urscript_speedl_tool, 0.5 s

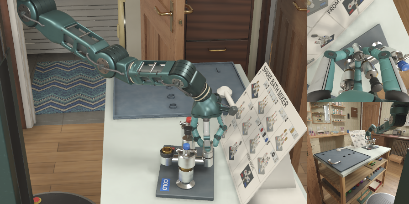R 159 843 1265, 7 98 -19, -93 -1 -37, 27, tips 0 -21 153, 19 11 153, -20 11 153. Base. Camera 956, 0 48 88, 100 1 0

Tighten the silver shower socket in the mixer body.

speedl(in_tool([-0.001, 0.000, -0.001, 0.01, -0.01, 1.47]), a=5)
rq_move(236)
set_thumb([0.000, 0.009, -0.004])
set_index([-0.010, -0.005, -0.006])
set_middle([0.010, -0.004, -0.006])
set_base([0.000, 0.000, 0.000])
